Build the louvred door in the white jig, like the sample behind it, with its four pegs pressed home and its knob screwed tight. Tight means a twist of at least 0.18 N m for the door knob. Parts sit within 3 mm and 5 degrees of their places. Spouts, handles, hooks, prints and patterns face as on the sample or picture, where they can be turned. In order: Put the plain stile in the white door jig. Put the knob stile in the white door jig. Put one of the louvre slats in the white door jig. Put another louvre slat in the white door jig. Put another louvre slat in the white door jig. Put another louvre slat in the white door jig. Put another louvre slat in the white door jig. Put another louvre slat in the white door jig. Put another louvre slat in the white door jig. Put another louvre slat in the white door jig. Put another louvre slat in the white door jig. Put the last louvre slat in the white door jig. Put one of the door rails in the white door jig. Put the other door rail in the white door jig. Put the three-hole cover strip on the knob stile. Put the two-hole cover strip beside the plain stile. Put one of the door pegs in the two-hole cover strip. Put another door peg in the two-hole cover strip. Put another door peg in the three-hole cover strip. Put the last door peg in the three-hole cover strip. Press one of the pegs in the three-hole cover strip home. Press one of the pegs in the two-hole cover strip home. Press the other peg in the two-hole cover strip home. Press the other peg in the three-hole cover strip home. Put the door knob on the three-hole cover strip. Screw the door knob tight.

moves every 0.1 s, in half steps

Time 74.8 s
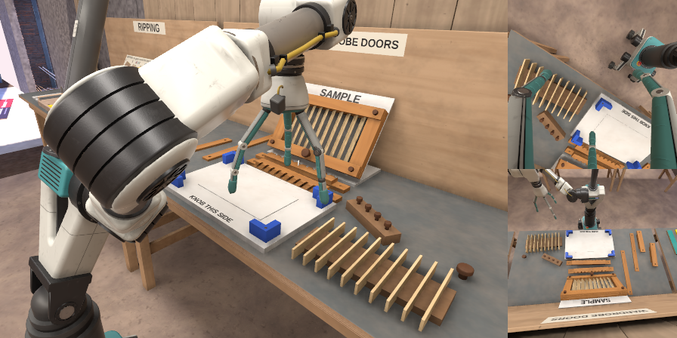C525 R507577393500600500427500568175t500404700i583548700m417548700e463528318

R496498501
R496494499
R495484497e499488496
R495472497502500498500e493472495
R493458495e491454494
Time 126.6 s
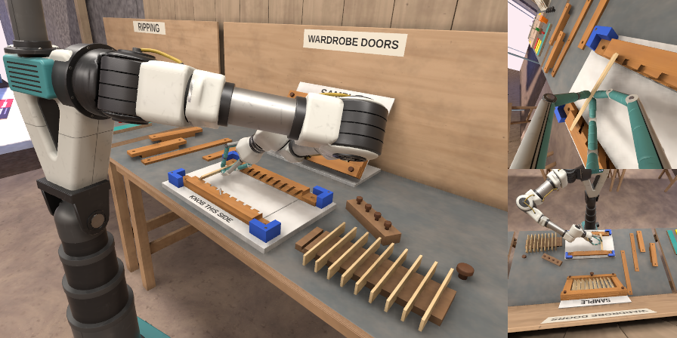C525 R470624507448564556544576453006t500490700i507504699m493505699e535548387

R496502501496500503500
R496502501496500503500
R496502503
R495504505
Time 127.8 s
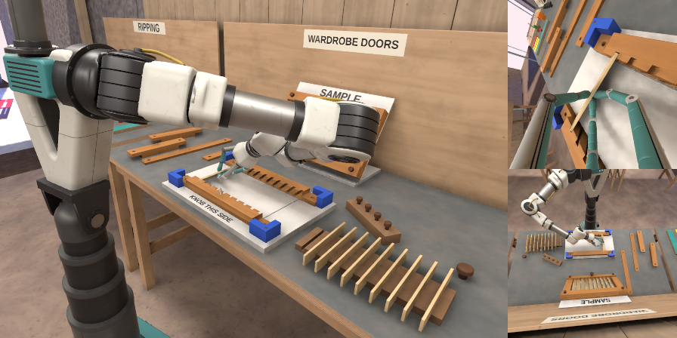C525 R467629511446565554543576452005t500490700i507504699m493505699e535552393

hold
hold
hold
hold
Rt500501499i500500501m499500500
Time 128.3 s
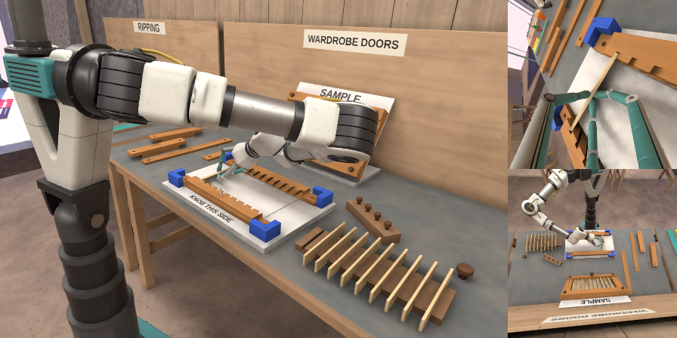C525 R466630512446565554543576452005t500490700i507504699m493505699e535552394

Rt500501500i499500500m500500501
R501492494t500499500i501500500m499500500
R508480488t500498500i502500499m499500499
R516456480t500498500i503501500m498501500
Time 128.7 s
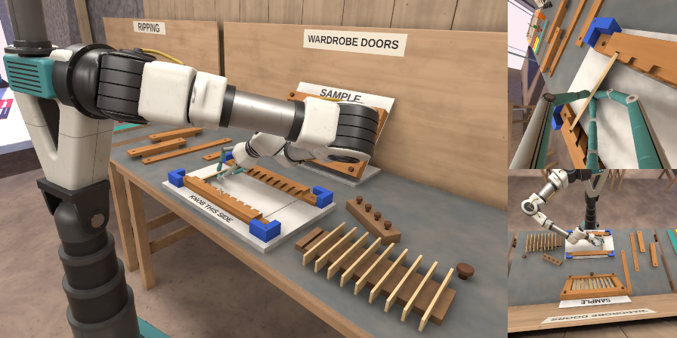C525 R466629511446565554543576452008t500488700i508505699m493506699e535552393

R524436470498500498500t500497500i503501500m497501500
R545432444492500491500t500495499i506503500m494503500
R566444413485498485500i504502500m494502500e499438415
R585464386477498478500t500498499
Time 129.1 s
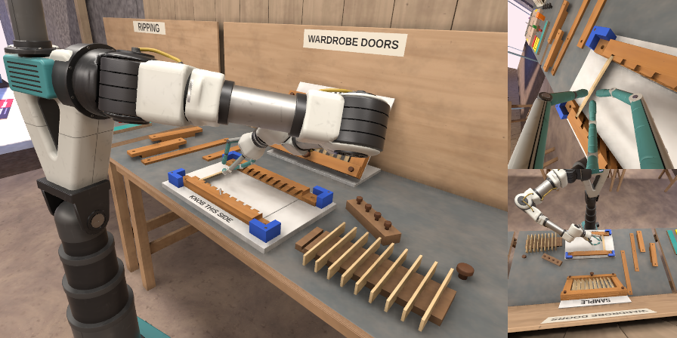C525 R472621505448567553545574450018t500483700i513508699m488508699e535545384

R594480372474496475500
R595488368472496473500t500501500i501500500
R599492367472496473500
R599492367470496474500
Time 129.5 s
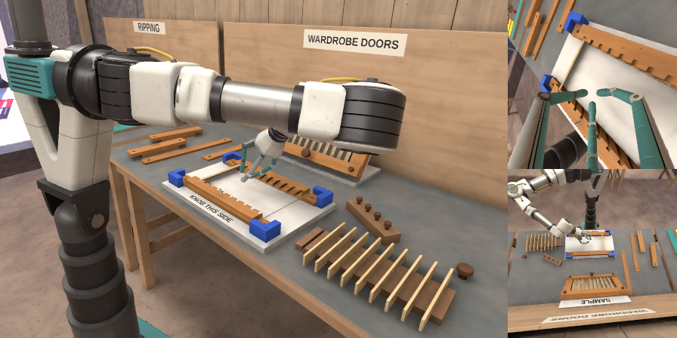C525 R488619485457580543555560442021t500483699i514508699m485508699e532538367

R599494367470496472500
R599494367470496472500
R599494367472496471500
R599494367472498471500
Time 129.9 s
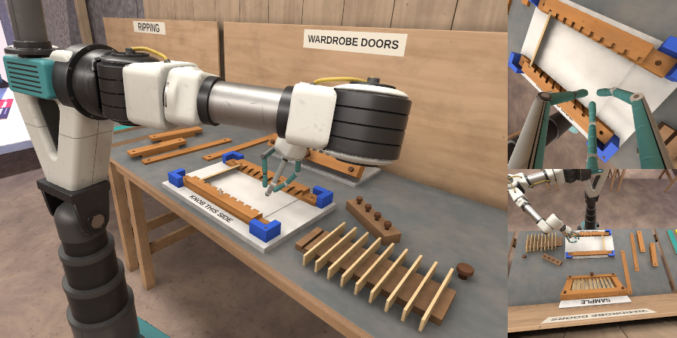C525 R508619459472592527565539435021t500483699i515508699m485508699e527535353

R599496367472498471500
R599496367472498471500
R597496367472496471500
R592500373472496473500
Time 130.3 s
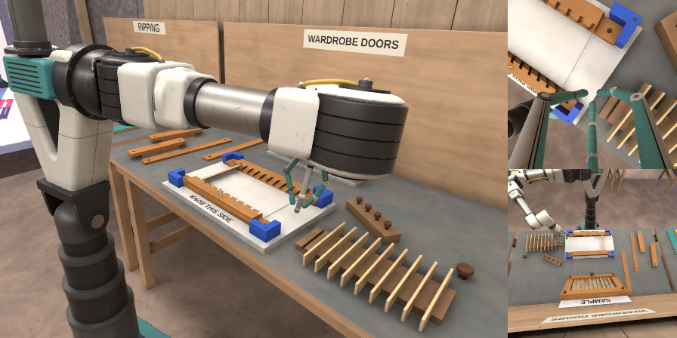C525 R526619437487598513570518431021t500483699i515508699m485508699e520534341

R584508384474496475500
R562524416482498481500
R538536447487500486500
R515530474
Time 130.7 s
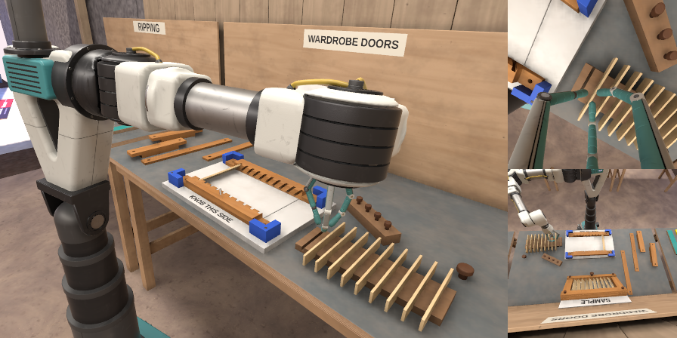C525 R538622421498600501573503431021t500483699i515508699m485508699e516533336

R504518491497500496500
hold
hold
hold
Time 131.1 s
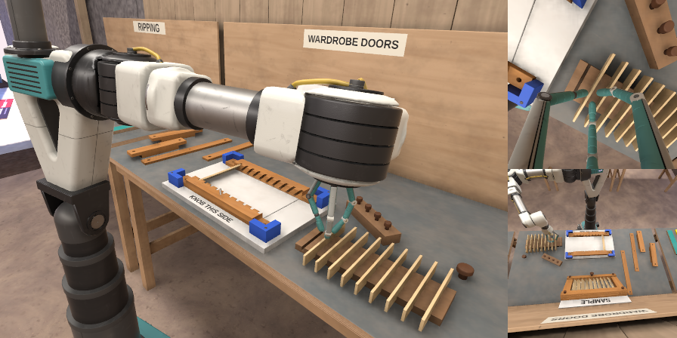C525 R539625420499600500573501431021t500483699i515508699m485508699e516533336

hold
R496510503
R496522503
R496534503500498498500
R498536502
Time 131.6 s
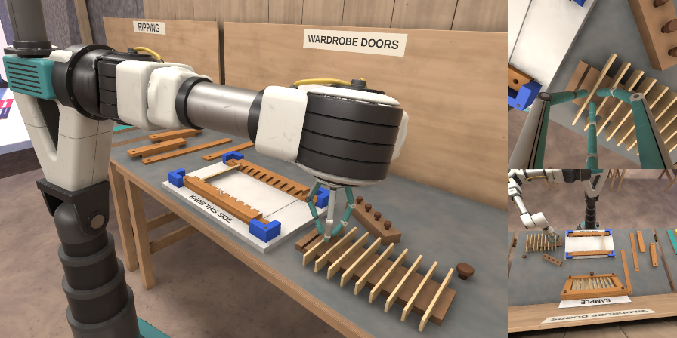C525 R539628420499600500573501431021t500483699i515508699m485508699e517533337

R498526500
hold
hold
hold
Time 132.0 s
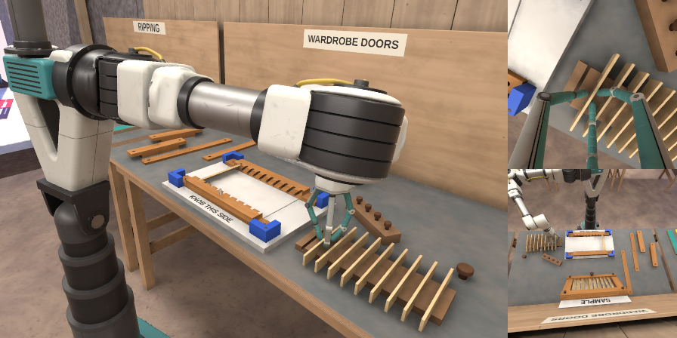C525 R539632420500600500573500432021t500483699i515508699m485508699e518533338

hold
Rt500502501i498499501m502499501
hold
Rt500502501i498499501m503498501
Rt500503500i496498500m504498500
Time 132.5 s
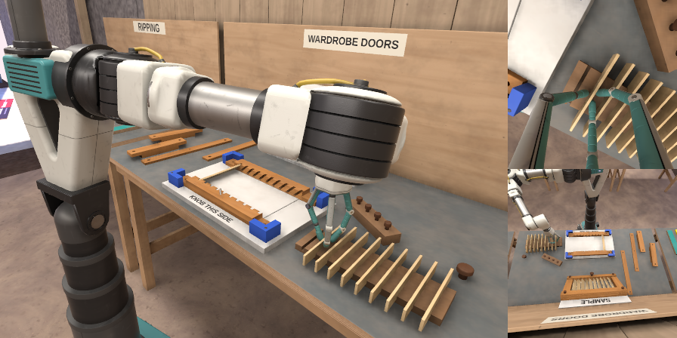C525 R539632420500600500573500432016t500485700i513507700m488507701e518533338

Rt500504499m504498499
Rt500504499i496498499m504498499
Rt500504499i497498499
Rt500503500
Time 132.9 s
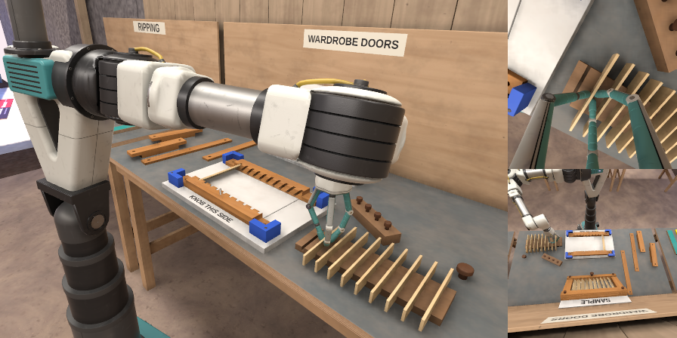C525 R539632420500600500573500432009t500489700i509506700m492506700e518533338

Ri497497499m502497499
Rm503496499
Rt500503500i497497500m503495499
Rt500504500i498497500
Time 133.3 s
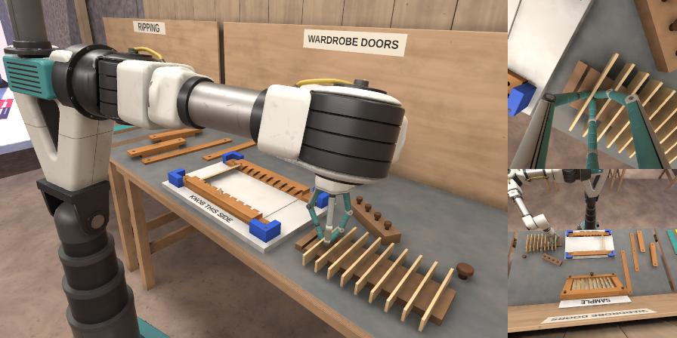C525 R539632420500600500573500432006t500489701i507505700m493504700e518533338

Rt500505499
Rt500506498i499497499
R496486501
R496462501
R491432508502502502500
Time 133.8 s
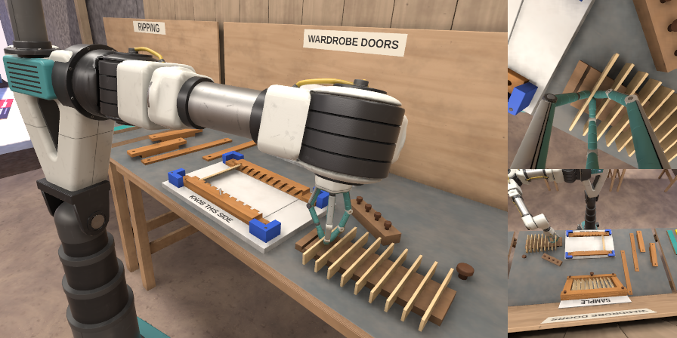C525 R539630420500600500573500432006t500489701i507505700m493504700e518533337

R484404520505502505500
R462406545510502510500
R439432578516502517500
R418464605523502522500
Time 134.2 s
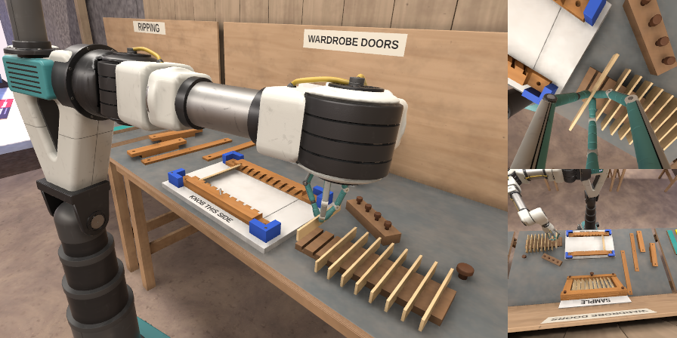C525 R536618425497600504572505431006t500489701i507505700m493504700e518532337

R407488622526502527500
R402498627528502529500
R400504627528502529500
R398504627528502529500
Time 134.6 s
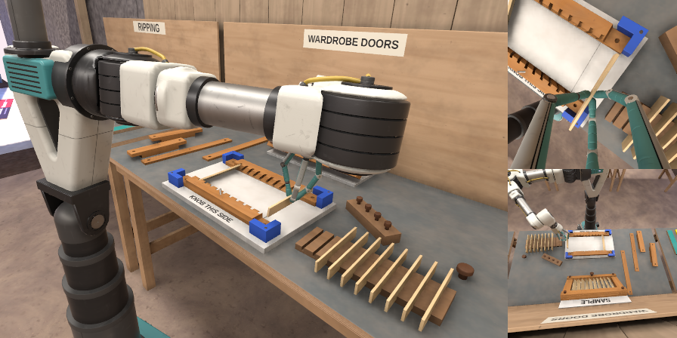C525 R518615447481596519569527433006t500489701i507505700m493504700e523534346

R398506629530504528500
R398504629530504528500
R398506629530504528500e531520569
R398506629530504528500e530520574
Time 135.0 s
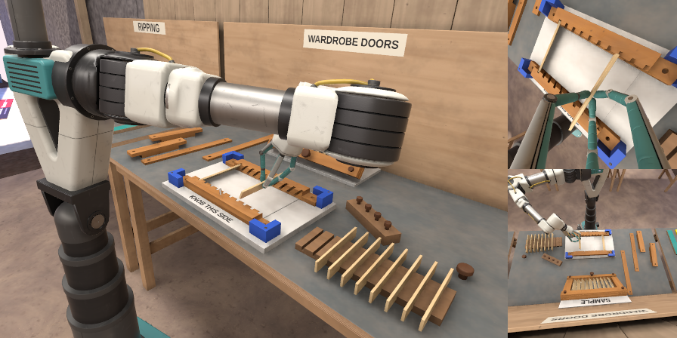C525 R501616469466588534562548438006t500489701i507505700m493504700e529537357

R400506629530502528500e528522578
R400508627530504526500
R403510624530504526500
R414518606527504521500
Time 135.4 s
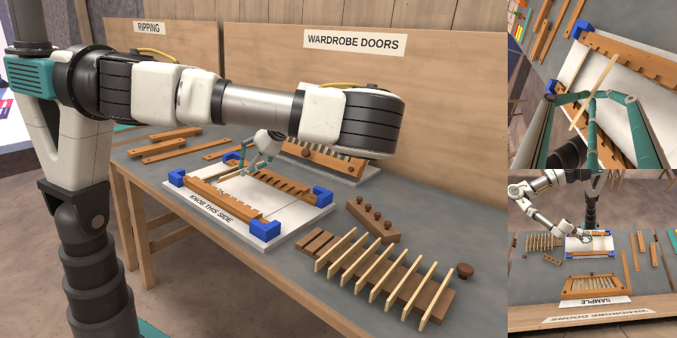C525 R486617488455577546553564445006t500489701i507505700m493504700e534541372

R436530577520502516500
R462532545
R482522520507502505500
hold
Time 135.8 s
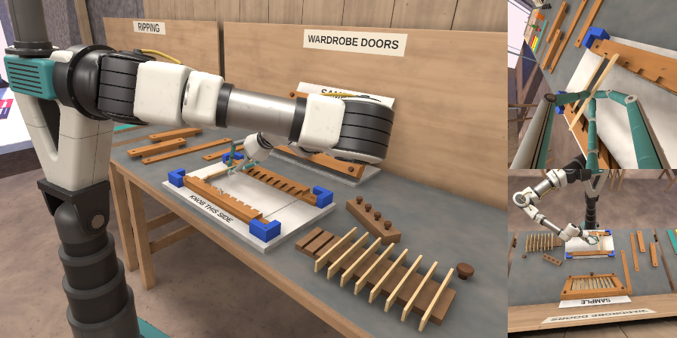C525 R476621502449567554546574451006t500489701i507505700m493504700e534547380

hold
R496498499
hold
hold
R496502499502498498500
